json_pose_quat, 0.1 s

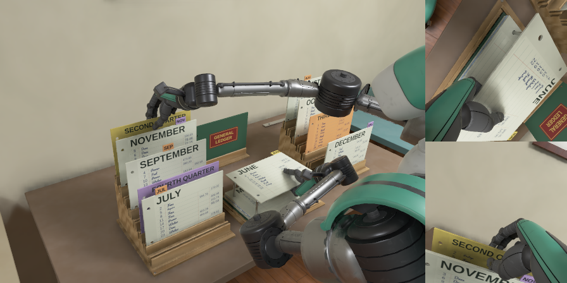R 698 115 304, 40 21 -89, 89 -31 33, 12, tips 15 33 124, 24 60 125, 6 60 125, -10 40 66, -21 39 59. L 452 -201 104, 93 -35 -8, 0 -20 98, 0, tips 15 -41 125, 21 -55 127, 4 -53 124, -13 -49 121, -27 -48 109. Base. Camera -27 659 738, 60 -64 -48, -72 -69 2
{"right": {"position": [0.698, 0.115, 0.304], "rotation": [0.040, 0.775, 0.587, 0.230], "gripper": 0.012, "thumb": [0.015, 0.033, 0.124], "index": [0.024, 0.060, 0.125], "middle": [0.006, 0.060, 0.125], "ring": [-0.010, 0.040, 0.066], "little": [-0.021, 0.039, 0.059]}, "left": {"position": [0.452, -0.201, 0.104], "rotation": [0.520, 0.641, 0.358, 0.437], "gripper": 0.000, "thumb": [0.015, -0.041, 0.125], "index": [0.021, -0.055, 0.127], "middle": [0.004, -0.053, 0.124], "ring": [-0.013, -0.049, 0.121], "little": [-0.027, -0.048, 0.109]}, "base": [0.000, 0.000, 0.000]}

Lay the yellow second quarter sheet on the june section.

{"right": {"gripper": 0.005, "thumb": [0.015, 0.038, 0.124], "index": [0.024, 0.055, 0.125], "middle": [0.006, 0.055, 0.125], "little": [-0.022, 0.039, 0.058]}, "left": {"position": [0.453, -0.200, 0.102], "rotation": [0.522, 0.639, 0.356, 0.439], "thumb": [0.014, -0.072, 0.109], "index": [0.019, -0.029, 0.115], "middle": [0.004, -0.048, 0.122], "ring": [-0.012, -0.046, 0.119]}}
